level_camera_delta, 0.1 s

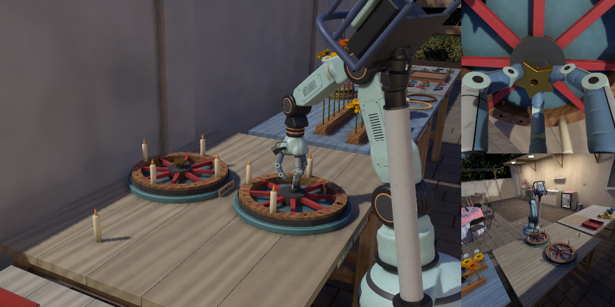R 213 648 1549, -1 100 -4, -18 4 98, 32, tips 0 -27 147, 19 11 145, -20 11 144. Base. Camera 753, 0 34 94, 100 -1 0

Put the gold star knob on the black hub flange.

R499502502498500501484t500518492i494487495m501491498
